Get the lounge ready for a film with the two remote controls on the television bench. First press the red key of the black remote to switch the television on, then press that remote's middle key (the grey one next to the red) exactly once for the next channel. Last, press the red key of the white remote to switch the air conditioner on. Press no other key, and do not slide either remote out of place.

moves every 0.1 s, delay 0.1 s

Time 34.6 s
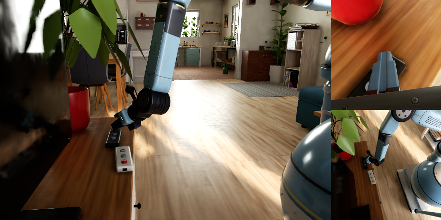C514 R451576488434553554563500577000e522440471

R500499500
hold
hold
hold
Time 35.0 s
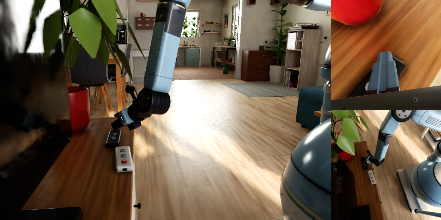C514 R451576488434553554563500577000e522440471

hold
hold
R500494499
R500490498
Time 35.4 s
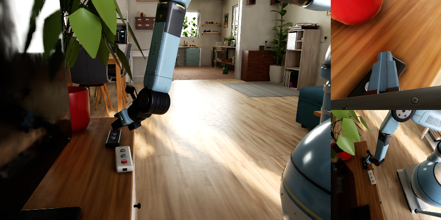C514 R451576488434553554563500577000e522440471

R501490489
R502493480
R502497476
R502501480
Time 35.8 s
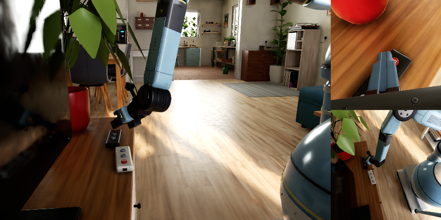C514 R452573482434553554563501577000e523437469

R501502488
hold
R500499499
hold
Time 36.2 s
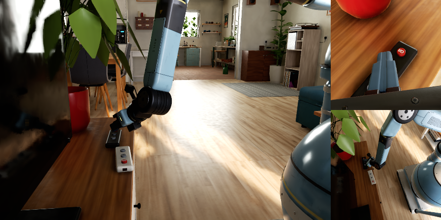C514 R452574478434553554564500577000e522438465

hold
R499504500
R499509500
R499508500
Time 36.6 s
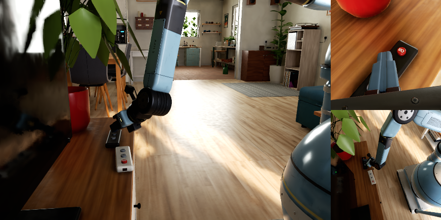C514 R452575478434553554563500577000e522438465

R500502500
R500494500
R501487500
R500489500
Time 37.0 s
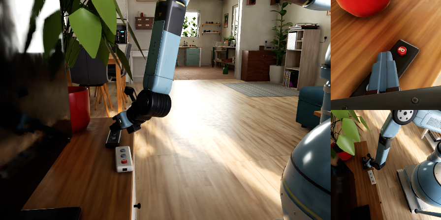C514 R452575478434553554563500577000e521439465

R500495500
hold
hold
hold
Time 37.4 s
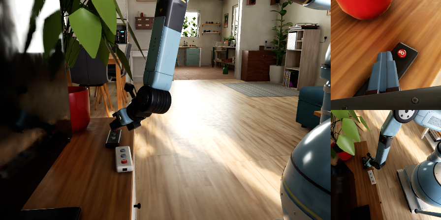C514 R452573478434553554563500577000e522437465

hold
hold
R499498500
hold
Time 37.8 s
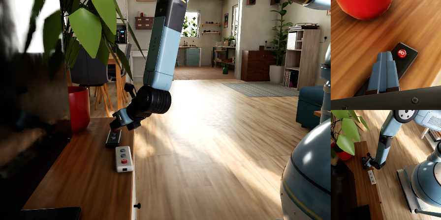C514 R452573478434553554563500577000e522437465

hold
hold
R504492488500498500500
R508485474500495499500
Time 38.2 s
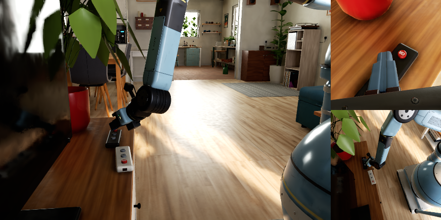C514 R452573478434553553563500577000e522437465

R511483460500492499500
R514487452500491499500
R516492445500491500500
R516496444500490500500
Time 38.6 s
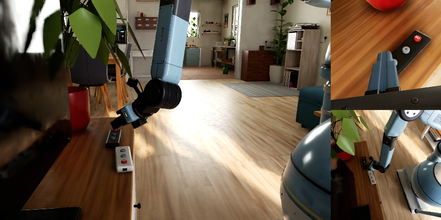C514 R457567459429554545554500584000e524430459

R516500445500490499500
R516503446500490499500
R516508446500490499500
R515512448500491499500
